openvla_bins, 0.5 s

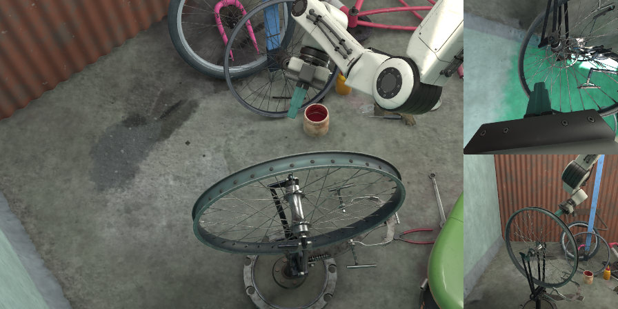R 144 -98 1220, -35 93 12, 93 36 -12, 0. Camera 1761, -11 -52 -84

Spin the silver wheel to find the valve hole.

118 136 122 101 117 99 0
